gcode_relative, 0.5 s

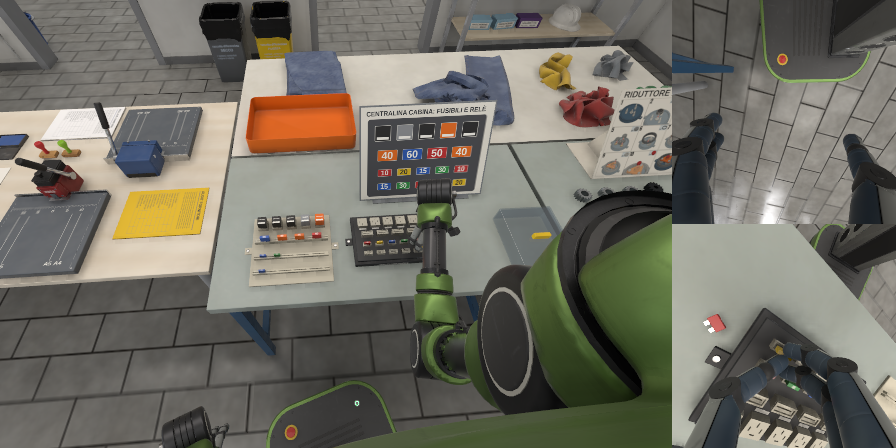R 444 -420 854, -15 22 -96, -41 87 26, 0, tips 0 -4 143, 12 7 146, -12 0 143. L 129 253 720, 4 2 -100, -99 11 -4, 126, tips 0 75 145, 12 -74 147, -12 -74 147. Base. Head -21 56. Camera 97 -25 1655, 52 -20 -83, -35 -94 0

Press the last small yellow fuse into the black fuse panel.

T1 G91 G1 X-0.9 Y0.8 Z-12.1
T2 G91 G1 X-0.4 Y0.4 Z0.0
